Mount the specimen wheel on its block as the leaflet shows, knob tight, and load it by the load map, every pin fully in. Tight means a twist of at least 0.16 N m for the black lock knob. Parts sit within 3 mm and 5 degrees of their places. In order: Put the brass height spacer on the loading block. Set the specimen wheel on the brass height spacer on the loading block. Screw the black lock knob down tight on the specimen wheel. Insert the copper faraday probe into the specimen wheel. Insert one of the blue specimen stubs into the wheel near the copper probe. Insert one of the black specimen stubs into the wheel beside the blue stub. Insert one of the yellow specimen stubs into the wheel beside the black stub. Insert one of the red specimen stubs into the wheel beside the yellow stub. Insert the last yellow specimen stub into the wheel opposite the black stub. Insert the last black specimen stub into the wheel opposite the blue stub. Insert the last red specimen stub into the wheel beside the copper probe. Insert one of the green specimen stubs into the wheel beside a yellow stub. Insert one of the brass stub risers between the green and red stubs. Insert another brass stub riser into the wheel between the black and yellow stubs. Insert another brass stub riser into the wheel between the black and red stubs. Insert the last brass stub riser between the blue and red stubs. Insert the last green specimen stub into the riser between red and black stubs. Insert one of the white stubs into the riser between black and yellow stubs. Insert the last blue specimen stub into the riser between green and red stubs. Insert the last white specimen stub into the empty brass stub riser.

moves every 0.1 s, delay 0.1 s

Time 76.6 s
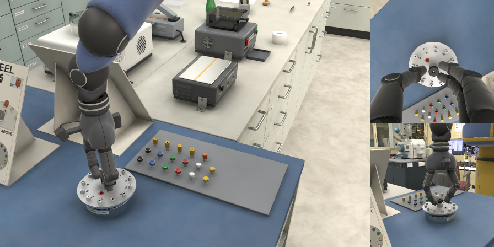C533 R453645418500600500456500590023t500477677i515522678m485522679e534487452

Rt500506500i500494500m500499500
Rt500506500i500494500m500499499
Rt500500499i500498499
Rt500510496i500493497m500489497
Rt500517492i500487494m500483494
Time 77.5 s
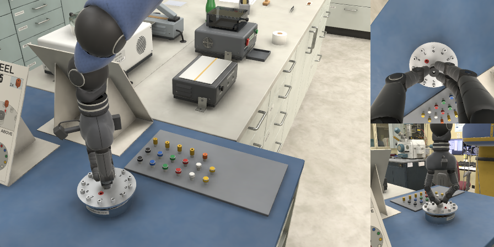C533 R453645418500600500484500599011t500484676i515514677m485520679e534498464

R500498500500555500500t500523488i500485493m500476490
R500498499501555500500t500524488
R501498499500555500500
R501498500500556500500i500486494
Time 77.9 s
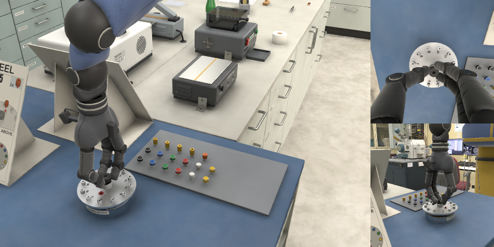C533 R452645419500600500551500586010t500484676i515513677m485520678e535506469

R502498500500553500500
R502498500500549500500e500519503
R502498499500546500500
R502498499500548500500e500517501
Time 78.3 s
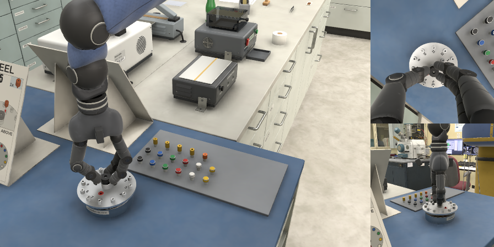C533 R452645420500600499596500527010t500484676i515512677m485519678e537515475

R502498499500552500500
R502498498500554500500
R502498498500553500500
R502498498500552500500
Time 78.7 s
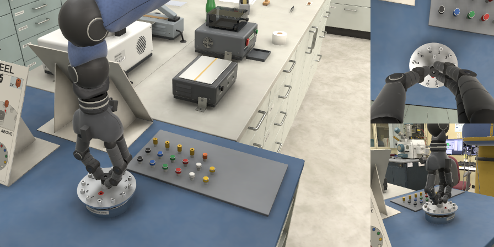C533 R452645420500600499589500455009t500484676i515512676m485519678e538523478

R502498498500552500500
R502498497500552500500e499516497
R501498497501553499500
R501498497500546500500i500488495m500476490e498509495
